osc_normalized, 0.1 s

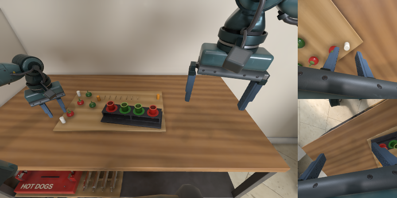R 387 -66 273, 0 0 -100, 0 100 0, 110. L 399 489 78, -1 -1 -100, -78 63 0, 40. Base. Camera 111 21 482, 74 19 -65, 25 -97 0

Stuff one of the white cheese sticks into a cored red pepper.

[0.000, 0.000, 0.000, 0.000, 0.000, 0.000, -1.00, 0.003, -0.001, 0.003, 0.000, 0.000, 0.000, 0.28, 0.000, 0.000, 0.000]
